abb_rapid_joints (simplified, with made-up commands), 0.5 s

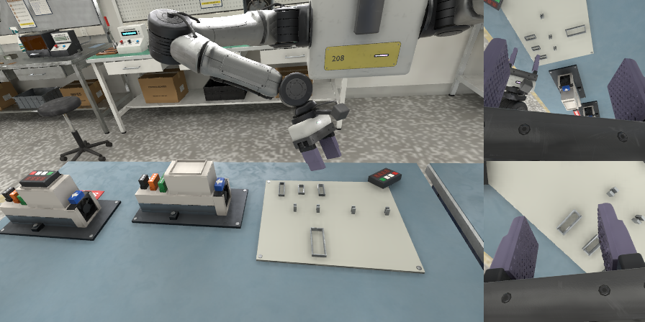R joints 103 48 -121 132 -126 44 47, 438 -127 100, 38 41 -83, 79 -61 7, 58. L joints 114 16 -94 67 112 -97 117, 598 60 372, 3 -8 -100, 90 -43 6, 94. Torso joints 267. Base. Camera 959 -200 476, -79 -19 -58, -16 98 -11
T_ROB_R: MoveAbsJ [103.4,47.6,-121.0,132.3,-126.4,44.1,46.8], v10, fine, tool0;
T_ROB_R: g_MoveTo 57.6;
T_ROB_L: MoveAbsJ [114.3,16.0,-94.1,67.3,112.2,-96.8,117.3], v10, fine, tool0;
T_ROB_L: g_MoveTo 94.0;
Set_torso [267.4];
Set_base [0.0,0.0,0.0];

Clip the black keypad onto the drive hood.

T_ROB_R: MoveAbsJ [104.3,34.0,-124.6,123.6,-98.4,29.4,-2.8], v200, fine, tool0;
T_ROB_L: MoveAbsJ [114.4,16.0,-94.0,67.1,112.3,-96.9,117.2], v10, fine, tool0;
Set_torso [266.2];
